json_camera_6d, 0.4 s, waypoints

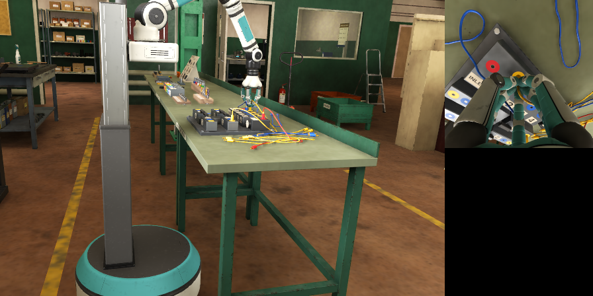R 150 -233 1993, -4 96 27, 15 27 -95, 5, tips 0 -12 145, 10 -4 145, 5 7 146, -6 8 147, -10 -4 146. Base. Camera 1259, 4 -96 -26
{"arm": {"position": [0.150, -0.233, 1.993], "rotation": [0.988, 0.000, 0.156, 0.150, 0.271, -0.951], "gripper": 0.005, "thumb": [0.000, -0.012, 0.145], "index": [0.010, -0.004, 0.145], "middle": [0.005, 0.007, 0.146], "ring": [-0.006, 0.008, 0.147], "little": [-0.010, -0.004, 0.146]}, "base": [0.000, 0.000, 0.000]}

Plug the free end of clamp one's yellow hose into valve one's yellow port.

{"arm": {"position": [0.149, -0.229, 1.993], "rotation": [0.988, 0.001, 0.156, 0.150, 0.270, -0.951], "gripper": 0.025, "thumb": [0.000, -0.025, 0.140], "index": [0.020, -0.007, 0.145], "middle": [0.012, 0.015, 0.147], "ring": [-0.012, 0.018, 0.147], "little": [-0.019, -0.007, 0.146]}, "base": [0.000, 0.000, 0.000]}
